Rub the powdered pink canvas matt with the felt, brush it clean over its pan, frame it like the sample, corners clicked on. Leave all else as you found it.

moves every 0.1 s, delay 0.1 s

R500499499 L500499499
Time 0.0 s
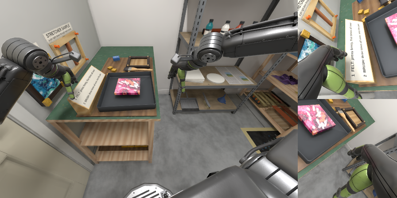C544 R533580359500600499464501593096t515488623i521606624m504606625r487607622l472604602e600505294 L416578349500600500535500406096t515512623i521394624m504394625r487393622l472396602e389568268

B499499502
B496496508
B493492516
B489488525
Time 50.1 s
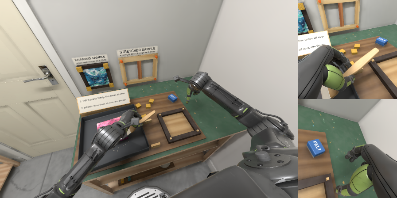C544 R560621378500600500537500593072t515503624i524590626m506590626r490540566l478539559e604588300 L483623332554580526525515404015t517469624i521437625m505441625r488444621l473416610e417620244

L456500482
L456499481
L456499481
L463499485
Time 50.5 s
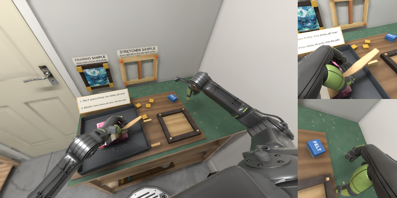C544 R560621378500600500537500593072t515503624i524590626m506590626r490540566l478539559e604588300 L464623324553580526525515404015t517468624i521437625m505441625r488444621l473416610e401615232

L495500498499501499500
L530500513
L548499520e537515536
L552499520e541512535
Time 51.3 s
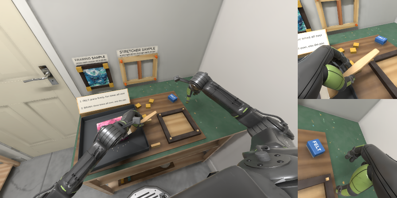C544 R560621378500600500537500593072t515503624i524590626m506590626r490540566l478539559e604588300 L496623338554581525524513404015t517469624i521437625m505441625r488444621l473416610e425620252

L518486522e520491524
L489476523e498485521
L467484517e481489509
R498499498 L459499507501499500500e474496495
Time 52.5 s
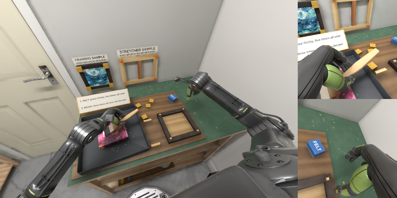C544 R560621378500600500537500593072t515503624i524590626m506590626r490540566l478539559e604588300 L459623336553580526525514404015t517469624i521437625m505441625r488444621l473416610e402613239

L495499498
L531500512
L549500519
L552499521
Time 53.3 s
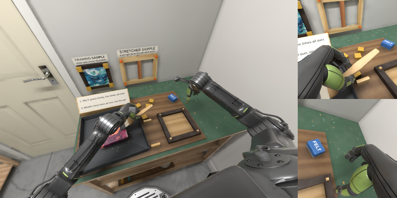C544 R560621378500600500537500593072t515503624i524590626m506590626r490540566l478539559e604588300 L491623349554581525525513404015t517469624i521437625m505441625r488444621l473416610e425616257

L517485522
L489476524
L467483519
L458499510499500499500
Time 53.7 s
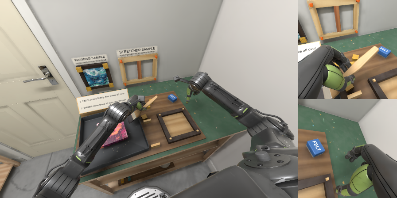C544 R560621377500600500537500593072t515503624i524590626m506590626r490540566l478539559e603588300 L490617359554580524525512404015t516469624i521437625m505440625r488443621l473416610e426611265

L464512500
L472517492
L470512486
L461505482
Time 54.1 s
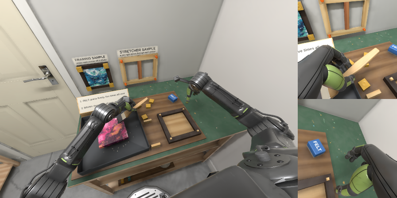C544 R560621377500600500537500593072t515503624i524590626m506590626r490540566l478539559e604588300 L475623357555580524525512404015t517469624i521437625m505441625r488444621l473416610e417612258

L456501481e466497476
L455499481e466494476
L457499481501500500500e469493474
L464499483
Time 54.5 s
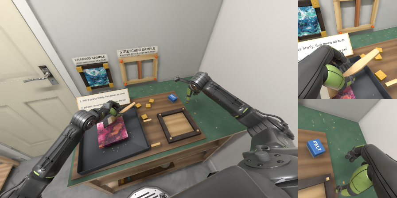C544 R560621378500600500537500593072t515503624i524590626m506590626r490540566l478539559e604588300 L454623348554581524525512404015t517469624i521437625m505441625r488444621l473416610e403610247

L497500496
L531500511
L549499519501500500500
L551499520
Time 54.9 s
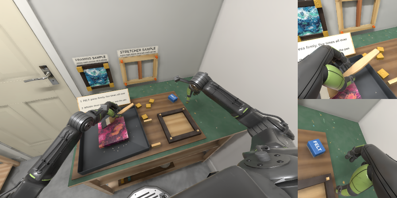C544 R561621378500600500537500593072t515503624i524590626m506590626r490540566l478539559e604588300 L467624353554581525525513404015t517469624i521437625m505441625r488444621l473416610e408612252

L550499520
L549499519
L548498518
L544497516e534494524
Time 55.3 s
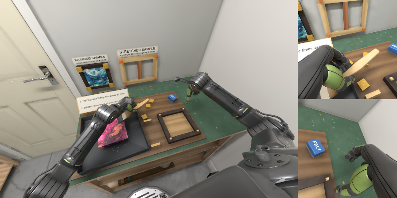C544 R560621377500600500537500593072t515503624i524590626m506590626r490540566l478539559e604588300 L486623361554581525524513404015t517469624i521437625m505441625r488444621l473416610e426612263

L523486508
L501476500
L494480497
L496492497500500499500
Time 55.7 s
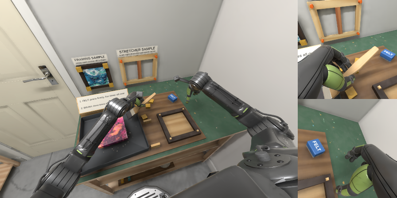C544 R560621377500600500537500593072t515503624i524590626m506590626r490540566l478539559e604588300 L491616363554580525525513404015t516469624i521437625m505440625r488443621l473416610e429609268

L499498498
hold
hold
hold
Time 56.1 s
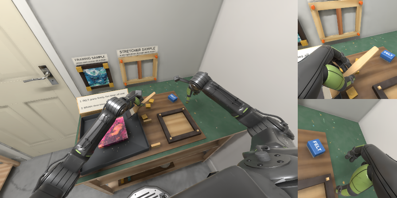C544 R560621377500600500537500593072t515503624i524590626m506590626r490540566l478539559e604588300 L491616363554580525525513404015t516469624i521437625m505440625r488443621l473416610e428609268

L487500491501503499500
L475503484502505498500
L473510484502504499500
L475515488
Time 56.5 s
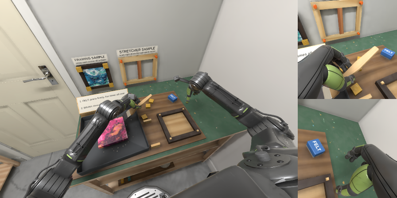C544 R560621377500600500537500593072t515503624i524590626m506590626r490540566l478539559e604588300 L482620358557579524520515403015t517469624i521437625m505440625r488444621l473416610e421611262

L469511488
L460504485
L456500483e466495477
L454499483e466492477
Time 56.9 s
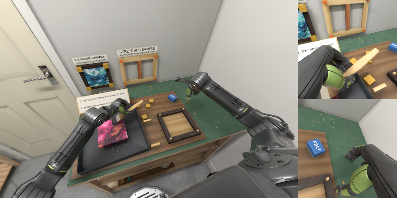C544 R560621377500600500537500593072t515503624i524590626m506590626r490540566l478539559e604588300 L465622352556579524520515403015t517469624i521437625m505441625r488444621l473416610e409611253

L455499483499500499500e469491477
L463499486e475491481
L496499499499500499500
L530500512
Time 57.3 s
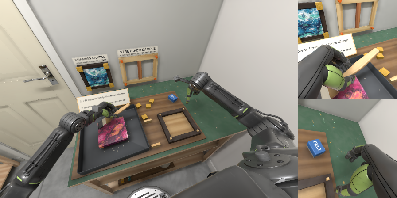C544 R561621378500600500537500593072t515503624i524590626m506590626r490540566l478539559e605588300 L455622349557579523520513403015t517469624i521437625m505441625r488444621l473416610e401609247

L549500518
L553499518
L551498517
L550499516
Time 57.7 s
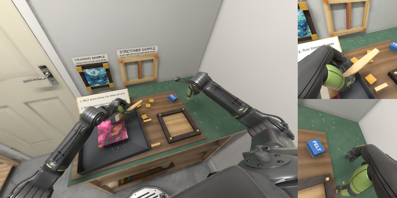C544 R560621377500600500537500593072t515503624i524590626m506590626r490540566l478539559e604588300 L479622358557579522520513403015t517469624i521437625m505441625r488444621l473416610e416611258

L549499516
L546497512
L527487495e516498508
L506478477e495502496
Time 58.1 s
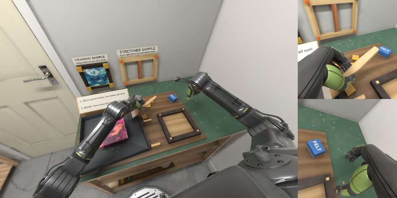C545 R560621377500600500537500593072t515503624i524590626m506590626r490540566l478539559e603588299 L494619359557579522520513403015t516469624i521437625m505440625r488443621l473416610e429611265

L487485468
L476500468
L474510477
L475516486
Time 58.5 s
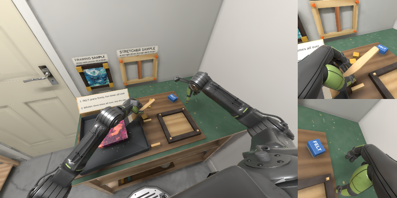C544 R560621378500600500537500593072t515503624i524590626m506590626r490540566l478539559e604588300 L486620348557579523521513403015t516469624i521437625m505440625r488443621l473416610e421615257

L469512488
L460504485
L455499483
L454500482e464490475
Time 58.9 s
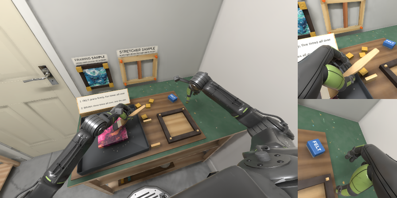C544 R560621377500600500537500593072t515503624i524590626m506590626r490540566l478539559e604588300 L468622342557579523520513403015t517469624i521437625m505441625r488444621l473416610e409615247

L455500482
L463499484501500500500
L498499496502500500500
L532499509
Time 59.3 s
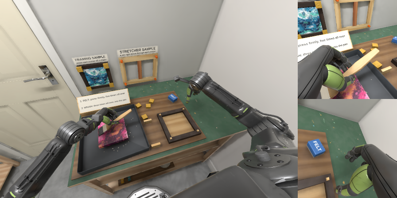C544 R561621378500600500537500593072t515503624i524590626m506590626r490540566l478539559e605588300 L459622338556579524521515403015t517469624i521437625m505441625r488444621l473416610e400612239

L550499517
L552499518
L551499517
L549499516
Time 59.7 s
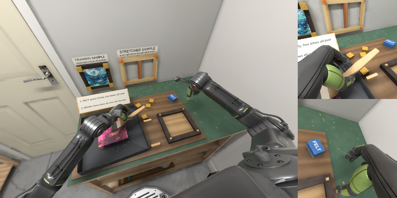C544 R560621378500600500537500593072t515503624i524590626m506590626r490540566l478539559e604588300 L483622347556579524520515403015t517469624i521437625m505441625r488444621l473416610e416616251

L548499516
L545497512e535498521
L530487492
L509478471
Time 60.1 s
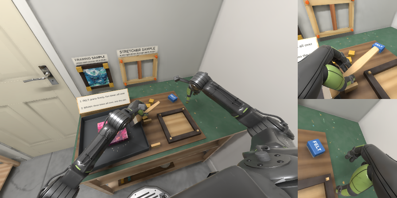C544 R560621377500600500537500593072t515503624i524590626m506590626r490540566l478539559e604588299 L499620349556579524520515403015t516469624i521437625m505440625r488443621l473416610e430617259

L489486462
L477499464499500499500
L474511475
L475517485
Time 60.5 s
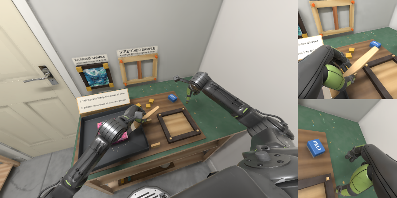C544 R560621378500600500537500593072t515503624i524590626m506590626r490540566l478539559e604588300 L491620335557579524521514403015t516469624i521437625m505440625r488443621l473416610e423620249

L469512488500501500500
L460504485e464493477
L455499483e460489475
L454499482e463487473
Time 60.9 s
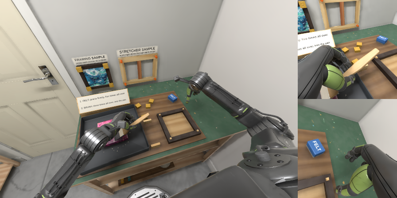C544 R560621378500600500537500593072t515503624i524590626m506590626r490540566l478539559e604588300 L476622330557579523520514403015t517469624i521437625m505441625r488444621l473416610e408618238

L456499482501500500500e465486470
L464499485
L496500497501500500500
L531500510
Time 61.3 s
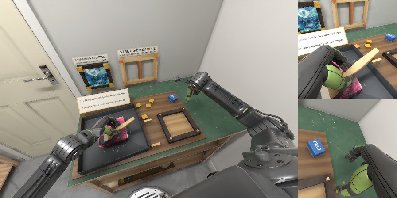C544 R561621378500600500537500593072t515503624i524590626m506590626r490540566l478539559e605588300 L464622325556579524520515403015t517469624i521437625m505441625r488444621l473416610e399614230

L550499517
L552499518
L551499517
L550499516
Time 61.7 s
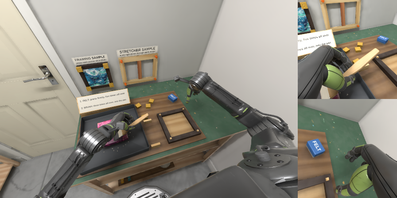C544 R560621378500600500537500593072t515503624i524590626m506590626r490540566l478539559e604588300 L488622334556579524520515403015t517469624i521437625m505441625r488444621l473416610e417621243

L548499515e540502526
L543497514
L523487508
L502478500
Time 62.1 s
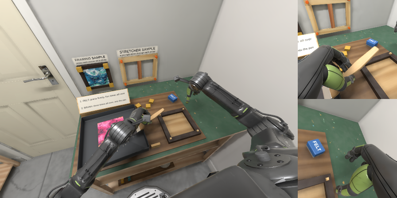C544 R560621377500600500537500593072t515503624i524590626m506590626r490540566l478539559e603588300 L502619339556579524520515403015t516469624i521437625m505440625r488443621l473416610e431621253

L494482497
hold
hold
hold
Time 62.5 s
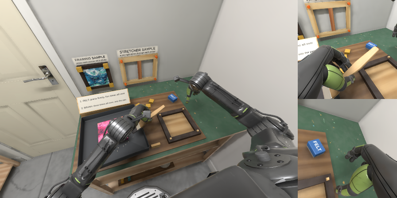C544 R560621378500600500537500593072t515503624i524590626m506590626r490540566l478539559e604588300 L501616338557579524520515403015t516469624i521437625m505440625r488443621l473416610e431620254

hold
hold
L485500489
L472503480501501500500
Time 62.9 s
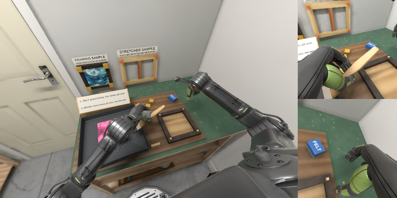C544 R560621377500600500537500593072t515503624i524590626m506590626r490540566l478539559e603588300 L499616337557579524520515403015t516469624i521437625m505440625r488443621l473416610e429620252

L470511481
L474516487
L469511488e472498479
L461503485e464493477
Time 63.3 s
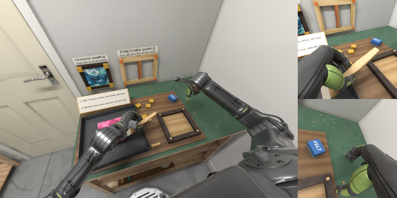C544 R560621378500600500537500593072t515503624i524590626m506590626r490540566l478539559e604588300 L486622330557579525520516403015t517468624i521437625m505441625r488444621l473416610e417621242

L455500483e462489474
L454500483e463487472
L455500484499500499500e464483473
L463499488498500499500
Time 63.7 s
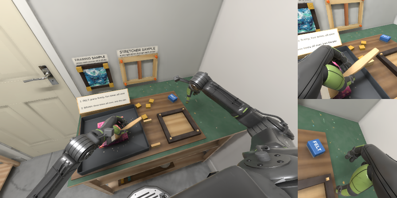C544 R560621378500600500537500593072t515503624i524590626m506590626r490540566l478539559e604588300 L467622324557579524520515403015t517468624i521437625m505441625r488444621l473416610e401615230

L496499500498500499500
L530500512
L549499517499500499500
L552499518
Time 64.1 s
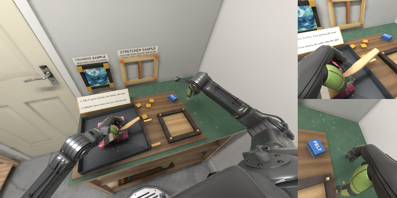C544 R561621378500600500537500593072t515503624i524590626m506590626r490540566l478539559e604588300 L477622328557579522520512403015t517469624i521437625m505441625r488444621l473416610e407618236

L551499517
L549499516
L549499516e540503527
L544497517
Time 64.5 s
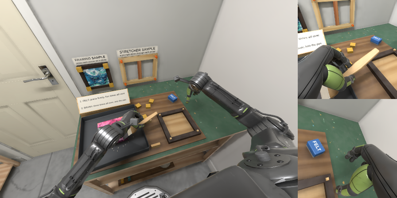C544 R560621378500600500537500593072t515503624i524590626m506590626r490540566l478539559e604588300 L497622335557579522520512403015t517469624i521437625m505441625r488444621l473416610e426621249

L519487520
L491479521
L469486515502500499500
L460499507502500500500
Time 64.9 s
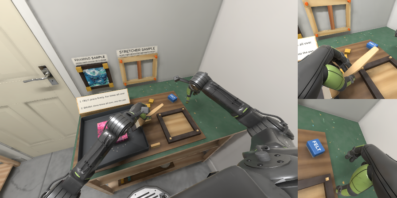C544 R560621377500600500537500593072t515503624i524590626m506590626r490540566l478539559e603588300 L494617344558579523520514403015t516469624i521437625m505440625r488443621l473416610e427618256

L466509498
L473515492
L469511488
L461503485e467495478
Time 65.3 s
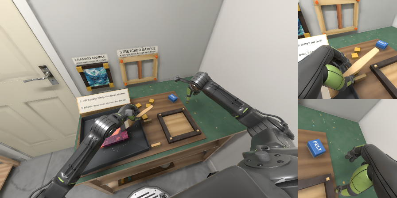C544 R560621377500600500537500593072t515503624i524590626m506590626r490540566l478539559e604588300 L482622341557579523520514403015t517469624i521437625m505440625r488444621l473416610e417618249

L456500483
L454500482
L455500483
L463499487499500499500
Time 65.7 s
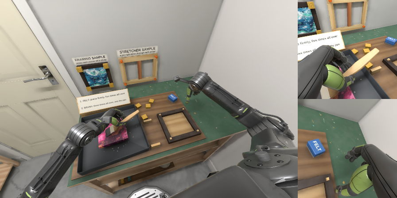C544 R560621378500600500537500593072t515503624i524590626m506590626r490540566l478539559e604588300 L461622334557579523520514403015t517469624i521437625m505441625r488444621l473416610e402614237

L496499499
L531499511
L550499517
L553500518
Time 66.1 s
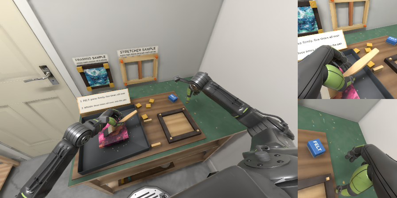C544 R561621378500600500537500593072t515503624i524590626m506590626r490540566l478539559e604588300 L474622339557579522520513403015t517469624i521437625m505441625r488444621l473416610e408616243

L551499517e537506530
L549499516500500499500
L547499516
L543497517
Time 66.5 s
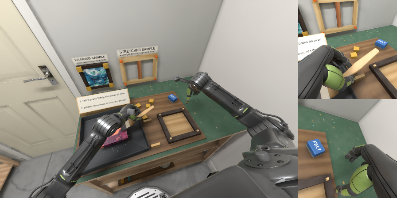C544 R560621378500600500537500593072t515503624i524590626m506590626r490540566l478539559e604588300 L495622347558579522520512403015t516469624i521437625m505440625r488444621l473416610e425618255

L518487524
L488479530
L466485525
L457499515499500499500
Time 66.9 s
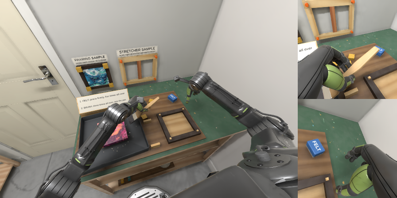C544 R560621377500600500537500593072t515503624i524590626m506590626r490540566l478539559e603588300 L491616357558579522520512403015t516469624i521437625m505440625r488443621l473416610e426612264

L463510503
L471514494
L469511487e476502482
L461504484e469498480
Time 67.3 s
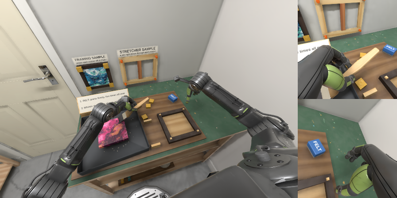C544 R560621377500600500537500593072t515503624i524590626m506590626r490540566l478539559e604588300 L474622355558579521520511403015t517469624i521437625m505441625r488444621l473416610e417612258

L456500483
L455499483
L456500482502500500500
L464499484503500501500
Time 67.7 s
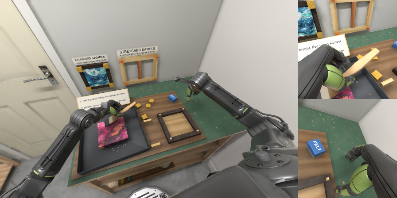C544 R560621377500600500537500593072t515503624i524590626m506590626r490540566l478539559e604588300 L456622348557579523520513403015t516469624i521437625m505441625r488444621l473416610e404611247

L497499496
L531500509501500500500
L550500516
L552499518
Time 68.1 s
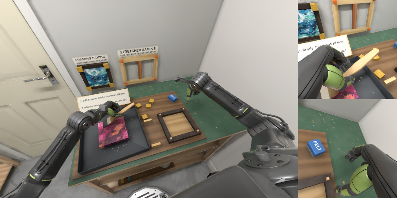C544 R561621378500600500537500593072t515503624i524590626m506590626r490540566l478539559e604588300 L466622352557579523520515403015t517469624i521437625m505441625r488444621l473416610e410613251

L551499517
L549499516
L548498516e537498524
L545497513e533495521
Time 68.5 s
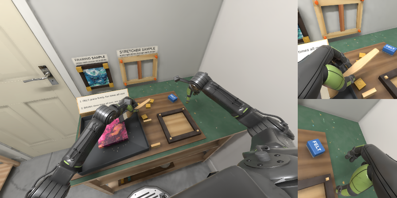C544 R560621377500600500537500593072t515503624i524590626m506590626r490540566l478539559e604588300 L488622359557579523520514403015t517469624i521437625m505441625r488444621l473416610e426613262

L526487500
L504478486
L483486478
L472499477500500499500
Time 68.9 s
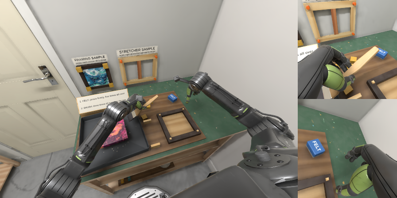C544 R560621377500600500537500593072t515503624i524590626m506590626r490540566l478539559e603588300 L492617356557579524520515403015t516469624i521437625m505440625r488443621l473416610e427614262

L472511482
L475516488
L469511488
L460503485
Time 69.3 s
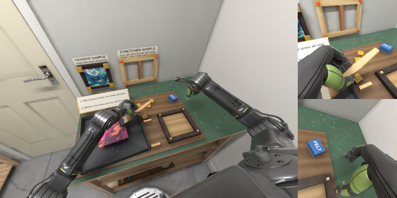C544 R560621377500600500537500593072t515503624i524590626m506590626r490540566l478539559e604588300 L479622350557578524520515403015t517469624i521437625m505441625r488444621l473416610e418616253

L455500483
L454499482
L455499483
L457497486
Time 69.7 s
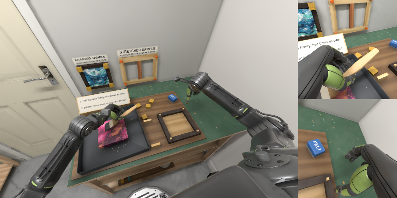C544 R560621378500600500537500593072t515503624i524590626m506590626r490540566l478539559e604588300 L457622342557579524520514403015t517469624i521437625m505441625r488444621l473416610e404614242

L461487500
L467477514
L480482513
hold
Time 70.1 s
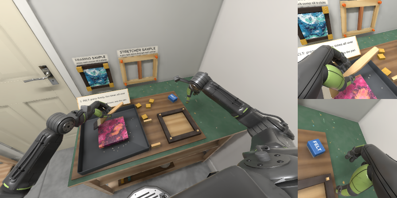C544 R561621378500600500537500593072t515503624i524590626m506590626r490540566l478539559e604588300 L446616346558578523520514403015t516469624i521437625m505440625r488443621l473416610e397607242

hold
L500498498500500500500
hold
L500499497
